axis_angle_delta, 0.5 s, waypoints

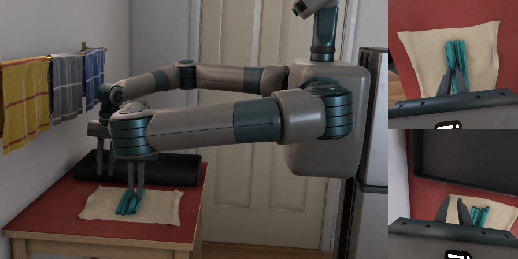R 705 -131 59, 7 7 -100, -100 -5 -7, 26. L 572 -16 31, 0 0 -100, 100 8 0, 13. Base. Camera 272 1220 539, 10 -97 -23, -99 -11 3

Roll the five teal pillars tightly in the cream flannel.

right position: 0.0 0.0 0.0
left position: 0.0 0.0 -0.2; rotation: -0.41 -0.90 0.10 0.1; gripper: 1.1
base: 0.0 0.0 0.0
